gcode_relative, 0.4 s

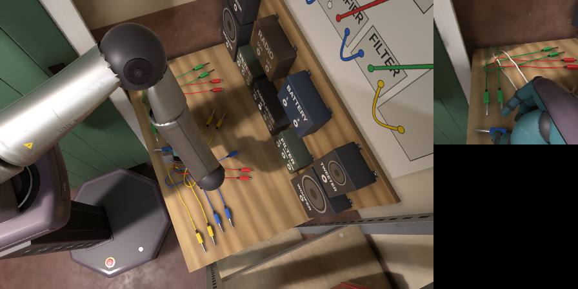R 392 51 67, -54 28 -79, 46 89 0, 12, tips 15 28 125, 16 66 125, 6 43 75, -10 40 66, -22 39 59. Base. Camera 404 -233 892, 15 27 -95, 92 -38 4

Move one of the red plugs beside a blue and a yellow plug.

G91 G1 X-2.2 Y-9.1 Z5.4 A-2.0 B-2.7 C-15.5 S11.8
